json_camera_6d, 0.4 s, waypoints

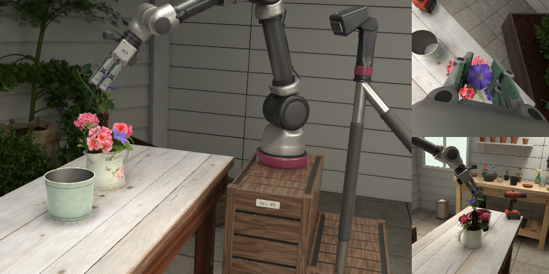R -328 -175 1586, -62 78 3, -27 -25 93, 40. Camera 563, 4 -97 -24
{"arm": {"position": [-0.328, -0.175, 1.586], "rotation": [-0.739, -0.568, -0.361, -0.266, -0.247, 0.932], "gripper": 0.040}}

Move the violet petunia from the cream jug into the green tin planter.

{"arm": {"position": [-0.323, -0.297, 1.544], "rotation": [-0.729, -0.554, -0.401, -0.319, -0.243, 0.916], "gripper": 0.037}}
